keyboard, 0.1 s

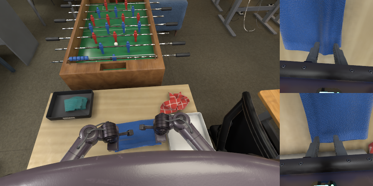R 97 767 194, -1 100 0, -8 0 100, 33. L -129 769 156, 0 100 0, 8 0 -100, 33. Base. Camera 815, 0 85 53, 100 0 0

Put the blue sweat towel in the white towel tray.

L> r2
